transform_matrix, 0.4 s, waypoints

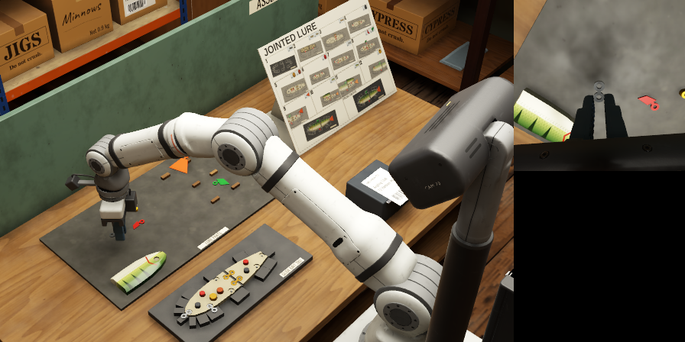R 713 158 57, -1 0 -100, 68 -73 0, 12. Base. Camera -351 843 1312, 52 -55 -66, -73 -69 0
matrix: 0.730 0.684 -0.008 0.713 0.684 -0.730 0.000 0.158 -0.006 -0.005 -1.000 0.057; gripper: 0.012
base: 0.000 0.000 0.000

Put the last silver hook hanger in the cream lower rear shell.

matrix: 0.902 0.432 -0.007 0.585 0.432 -0.902 -0.003 0.093 -0.008 -0.001 -1.000 0.083; gripper: 0.010
